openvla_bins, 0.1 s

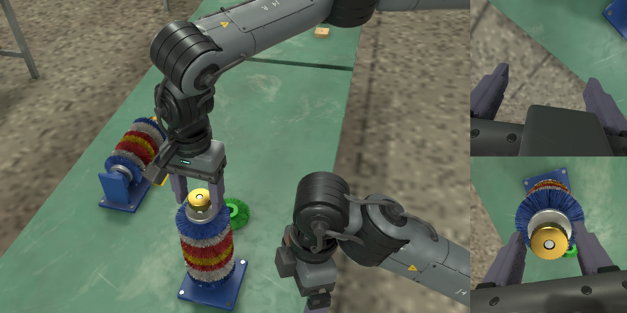R -62 74 799, 6 75 65, -93 -20 31, 58. L 102 221 731, -6 76 65, -23 -64 73, 94. Base. Camera 850, -6 -74 -67

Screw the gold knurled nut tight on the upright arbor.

128 128 128 126 105 109 158 128 128 128 128 128 128 255 128 128 128
